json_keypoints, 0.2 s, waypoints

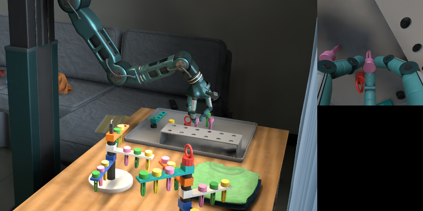R 594 43 77, 0 0 -100, -91 -42 0, 18, tips 0 -19 152, 14 8 152, -15 9 152. Base. Camera 965 -1640 702, -28 90 -32, 95 31 5
{"arm": {"points": [594.2, 43.6, 197.3, 611.7, 51.3, 77.3, 576.9, 35.0, 77.3], "thumb": [0.0, -18.9, 151.6], "index": [14.1, 8.1, 152.3], "middle": [-14.9, 8.6, 152.3]}, "base": [0.0, 0.0, 0.000]}

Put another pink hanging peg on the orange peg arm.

{"arm": {"points": [594.9, 25.6, 232.2, 605.6, 29.7, 112.2, 584.3, 20.6, 112.2], "thumb": [0.0, -13.0, 149.6], "index": [6.1, 3.1, 148.3], "middle": [-6.9, 3.6, 148.3]}, "base": [0.1, 0.0, 0.000]}
